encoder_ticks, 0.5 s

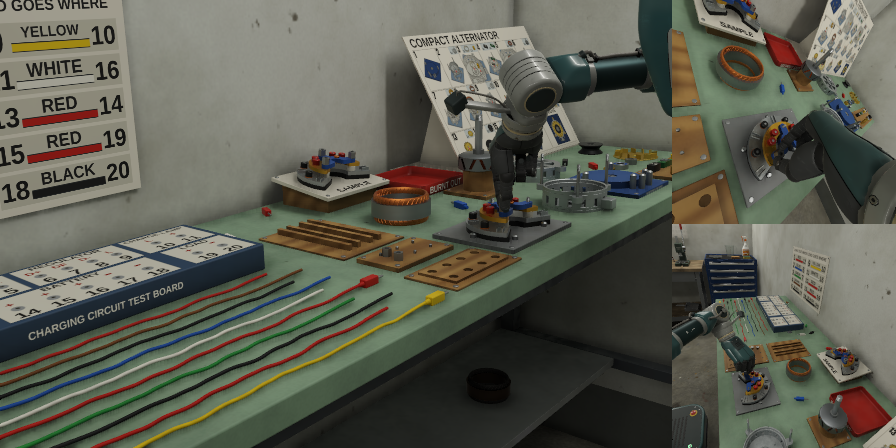R joints 43 60 -65 121 27 -97 105, 466 -266 56, 0 0 -100, 65 -76 0, 2, tips 15 35 124, 17 58 125, 7 45 63, -10 43 56, -22 42 51. Torso joints 764. Base. Camera -178 815 368, 66 -71 -27, -74 -67 -4
2537,2731,1314,3427,2353,940,3238,2,15,35,124,17,58,125,7,45,63,-10,43,56,-22,42,51,764,0,0,2048

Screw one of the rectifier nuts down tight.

2531,2790,1307,3450,2354,1074,3111,5,15,32,124,16,61,126,7,45,63,-10,42,56,-21,41,51,765,0,0,2048
